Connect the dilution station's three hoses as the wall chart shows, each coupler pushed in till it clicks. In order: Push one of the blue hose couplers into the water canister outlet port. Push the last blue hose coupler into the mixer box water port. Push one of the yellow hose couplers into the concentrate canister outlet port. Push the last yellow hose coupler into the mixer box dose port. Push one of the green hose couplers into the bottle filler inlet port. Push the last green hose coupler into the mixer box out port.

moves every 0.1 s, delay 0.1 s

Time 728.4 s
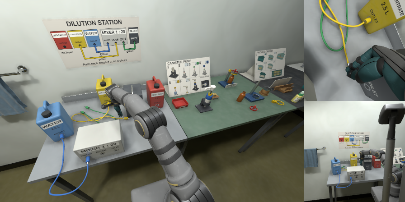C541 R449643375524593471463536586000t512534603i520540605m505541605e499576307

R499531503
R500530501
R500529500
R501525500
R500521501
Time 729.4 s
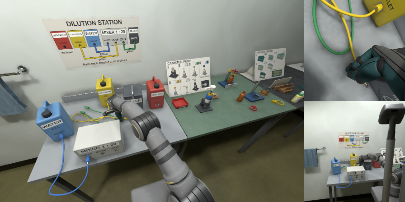C541 R446659379520594473470532590000t512534603i520540605m505541605e495585310

R485500523513506505500t502510497i499495498m500496498
R484500524513506505500t502517493i497492496m500493496
R484500524513506506500t503519492i497491496m499492496
R484500523514506506500
R484500523514506506500m499493496
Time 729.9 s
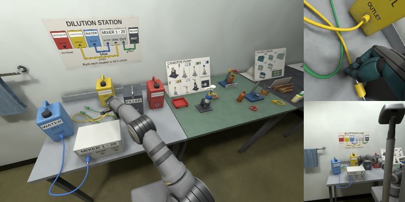C541 R440660389511599488476515596000t512538603i520536603m504539604e491590310

R485500521512506505500t503516493
R488498518510505504500
R493489511507503503500
R498478504
R501468502503501500500
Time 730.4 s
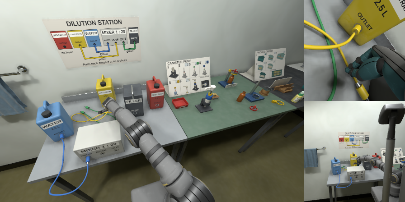C541 R435658396505600501482500598000t513540602i521537604m504538603e488596310

R503463502503501497500
R507470503504501491500
R511478503506501486500t501510496i497497499m500497498
R513487502507501483500t500503499i499501500m500501500
R513491501507501483500t499498500i500503501m500503501
